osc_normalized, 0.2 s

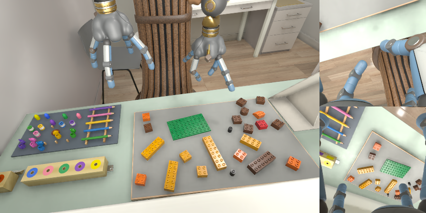R 584 -39 270, 0 0 -100, 0 100 0, 195, tips 0 -110 179, 109 0 179, 0 109 179, -109 0 179. L 448 270 139, 0 0 -100, 67 -74 0, 44, tips 0 33 178, 144 0 160, 0 -31 177, -141 0 162. Base. Camera 1098 219 595, -68 -18 -71, -17 98 -9

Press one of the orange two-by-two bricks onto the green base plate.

[0.006, -0.003, -0.004, -0.001, 0.003, 0.000, -1.00, 0.000, 0.000, 0.000, 0.000, 0.000, 0.000, 0.000, 0.000, 0.000, 0.000, 0.000, 0.000, 0.005, -0.003, -0.002, 0.000, 0.000, 0.000, 0.45, 0.000, 0.000, 0.000, 0.000, 0.000, 0.000, 0.000, 0.000, 0.000, 0.009, 0.000, 0.011, 0.138, -0.019, -0.143]
